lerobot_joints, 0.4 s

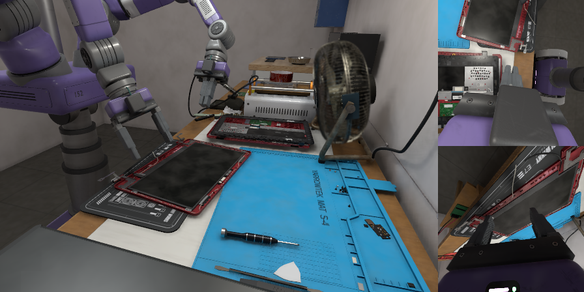R joints 1 41 -15 129 17 -25 1, 455 -247 54, 49 -8 -87, 50 84 21, 77. L joints 15 58 27 91 -13 38 -83, 499 -5 100, -5 -57 -82, -100 9 0, 3. Torso joints 205. Camera 754 -728 298, -25 88 -41, 96 28 2
{"right_j1.pos": 1.3, "right_j2.pos": 40.6, "right_j3.pos": -14.7, "right_j4.pos": 129.2, "right_j5.pos": 17.3, "right_j6.pos": -24.5, "right_j7.pos": 0.6, "right_grip.pos": 82, "left_j1.pos": 14.7, "left_j2.pos": 57.8, "left_j3.pos": 27.2, "left_j4.pos": 90.7, "left_j5.pos": -12.6, "left_j6.pos": 38.2, "left_j7.pos": -83.3, "left_grip.pos": 4, "t1.pos": 204.8}

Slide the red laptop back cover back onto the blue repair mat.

{"right_j1.pos": -5.6, "right_j2.pos": 43.5, "right_j3.pos": -20.9, "right_j4.pos": 133.0, "right_j5.pos": 11.3, "right_j6.pos": -28.6, "right_j7.pos": -12.0, "right_grip.pos": 82, "left_j1.pos": 14.8, "left_j2.pos": 57.8, "left_j3.pos": 27.2, "left_j4.pos": 90.8, "left_j5.pos": -12.6, "left_j6.pos": 38.2, "left_j7.pos": -83.4, "left_grip.pos": 6, "t1.pos": 204.8}
